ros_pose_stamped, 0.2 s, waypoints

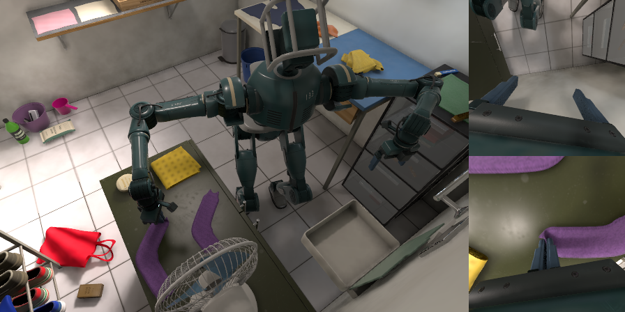R 369 -535 815, 3 6 -100, 97 -25 1, 3. L 359 312 919, 1 0 -100, 0 100 0, 110. Base. Camera 836 -346 1754, -59 11 -80, 19 98 -1
right_pose: {position: {x: 0.3691, y: -0.5347, z: 0.8147}, orientation: {x: -0.790, y: -0.612, z: -0.030, w: 0.016}}
right_gripper: {position: 0.0027}
left_pose: {position: {x: 0.3586, y: 0.3123, z: 0.9188}, orientation: {x: 0.000, y: 1.000, z: -0.001, w: 0.003}}
left_gripper: {position: 0.1100}
base: {forward: 0.0000, left: 0.0000, turn_left: 0.000}

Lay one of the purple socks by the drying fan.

right_pose: {position: {x: 0.3752, y: -0.5365, z: 0.8301}, orientation: {x: -0.790, y: -0.612, z: -0.038, w: 0.008}}
right_gripper: {position: 0.0044}
left_pose: {position: {x: 0.3589, y: 0.3119, z: 0.9189}, orientation: {x: 0.000, y: 1.000, z: -0.001, w: 0.003}}
base: {forward: -0.0001, left: -0.0001, turn_left: 0.000}
